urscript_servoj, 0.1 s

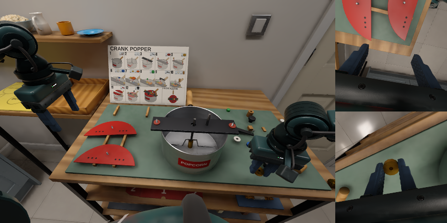R joints 107 59 -117 127 -90 75 -106, 354 -226 909, 0 0 -100, 12 99 0, 25. L joints 138 77 -126 117 -76 95 -48, 364 360 1032, 0 -1 -100, -100 -8 0, 78. Torso joints 375. Base. Head 9 41. Camera 113 13 1312, 75 12 -65, 16 -99 0
servoj([1.8712, 1.0249, -2.0360, 2.2244, -1.5695, 1.3123, -1.8579]) # right
rq_move(197) # right
servoj([2.4122, 1.3460, -2.1979, 2.0445, -1.3254, 1.6640, -0.8335]) # left
rq_move(75) # left
set_torso([0.375])
set_base([0.000, 0.000, 0.0000])
set_head([0.1591, 0.7080])

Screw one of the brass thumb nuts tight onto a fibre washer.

servoj([1.9621, 0.9459, -1.9857, 2.1962, -1.4328, 1.3670, -1.9077]) # right
rq_move(254) # right
servoj([2.4105, 1.3461, -2.1991, 2.0440, -1.3268, 1.6620, -0.8345]) # left
set_base([0.000, 0.000, 0.0003])
